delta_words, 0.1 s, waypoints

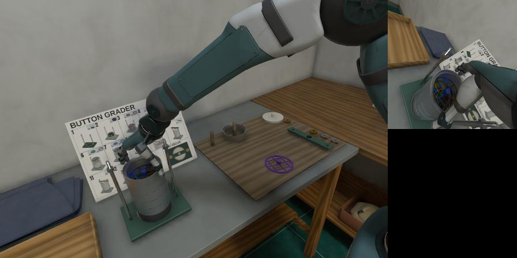R -195 396 472, -1 100 -2, -86 0 51, 96, tips 15 -24 116, 22 118 117, 4 118 118. Base. Camera 586, -6 51 86, 99 11 0

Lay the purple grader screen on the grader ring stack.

R right 5 up 34 away 2 tipaway 0t500500500i500500501m500500500 B500500500
